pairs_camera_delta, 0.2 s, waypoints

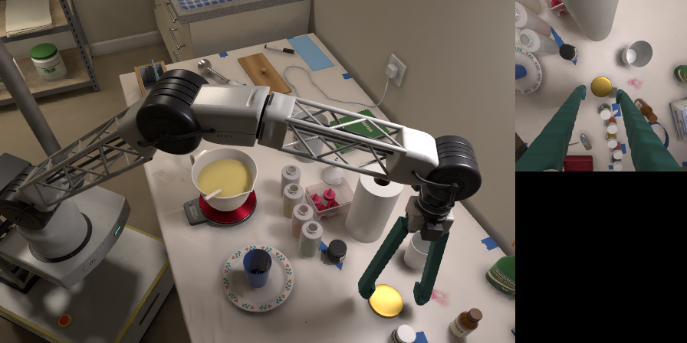R 337 296 998, -2 74 68, 99 9 -8, 106. Camera 1041, 0 -64 -77

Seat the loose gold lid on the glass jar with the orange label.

position x=-1 y=+8 z=+10
